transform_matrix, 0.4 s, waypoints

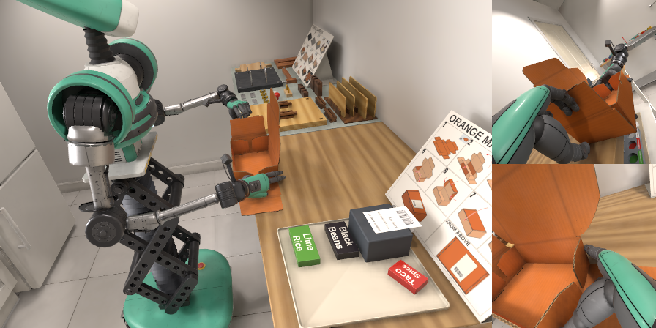R 407 -72 902, -4 85 -52, 100 5 1, 96, tips 14 -30 114, 23 136 105, 4 143 113, -9 38 60, -19 38 54. L 390 209 975, 24 -62 -75, -26 71 -66, 52, tips 15 -13 124, 24 -80 125, 6 -81 125, -10 -40 66, -21 -39 59. Base. Camera 375 -978 1549, 0 84 -54, 99 -8 -12
right matrix: -0.037 0.998 -0.041 0.407 0.523 0.054 0.850 -0.072 0.851 0.009 -0.525 0.902; gripper: 0.096; thumb: 0.014 -0.030 0.114; index: 0.023 0.136 0.105; middle: 0.004 0.143 0.113; ring: -0.009 0.038 0.060; little: -0.019 0.038 0.054
left matrix: -0.936 -0.258 0.237 0.390 -0.351 0.705 -0.616 0.209 -0.008 -0.660 -0.751 0.975; gripper: 0.052; thumb: 0.015 -0.013 0.124; index: 0.024 -0.080 0.125; middle: 0.006 -0.081 0.125; ring: -0.010 -0.040 0.066; little: -0.021 -0.039 0.059
base: 0.000 0.000 0.000

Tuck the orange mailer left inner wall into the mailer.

right matrix: -0.020 0.998 -0.062 0.406 0.502 0.064 0.863 -0.068 0.865 -0.013 -0.502 0.893; thumb: 0.019 -0.025 0.117; index: 0.025 0.132 0.109; middle: 0.004 0.144 0.112; ring: -0.009 0.038 0.059; little: -0.020 0.039 0.058
left matrix: -0.978 -0.169 0.119 0.404 -0.207 0.798 -0.566 0.184 0.001 -0.578 -0.816 0.991; gripper: 0.053; thumb: 0.015 -0.013 0.125; ring: -0.010 -0.040 0.067
